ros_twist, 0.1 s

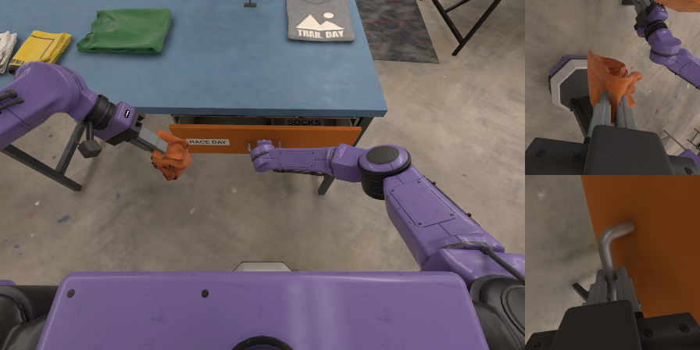R 606 -5 671, 64 1 -77, 77 0 64, 14. L 424 250 968, -1 -53 -85, -2 -85 53, 11. Base. Head 0 63. Camera 115 1 1431, 45 0 -89, 0 -100 0

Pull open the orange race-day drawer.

right_twist: {linear: {x: -0.106, y: 0.001, z: 0.000}, angular: {x: 0.00, y: 0.00, z: 0.00}}
right_gripper: {position: 0.000}
left_twist: {linear: {x: 0.000, y: 0.000, z: 0.000}, angular: {x: 0.00, y: 0.00, z: 0.00}}
left_gripper: {position: 0.005}
cmd_vel: {linear: {x: 0.000, y: 0.000}, angular: {z: 0.00}}
head: {pan: 0.00, tilt: 0.00}
